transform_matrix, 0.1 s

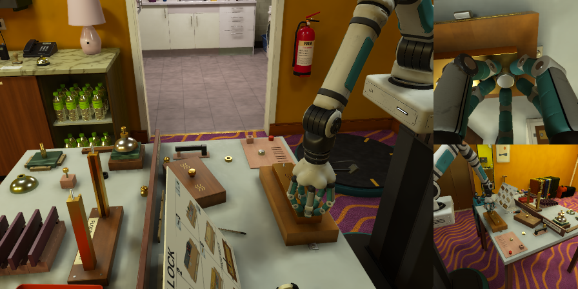R 488 306 81, 0 0 -100, 87 50 0, 29, tips 0 -23 147, 21 -7 147, 13 18 147, -13 18 147, -21 -7 146. Base. Camera 808 1014 662, -9 -88 -47, -99 11 -1
matrix: -0.498 0.867 0.000 0.488 0.867 0.498 -0.002 0.306 -0.002 -0.001 -1.000 0.081; gripper: 0.029; thumb: 0.000 -0.023 0.147; index: 0.021 -0.007 0.147; middle: 0.013 0.018 0.147; ring: -0.013 0.018 0.147; little: -0.021 -0.007 0.146
base: 0.000 0.000 0.000

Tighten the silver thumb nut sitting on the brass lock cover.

matrix: -0.833 0.553 0.000 0.487 0.553 0.833 -0.002 0.306 -0.001 -0.002 -1.000 0.081; middle: 0.014 0.018 0.147; little: -0.021 -0.008 0.146
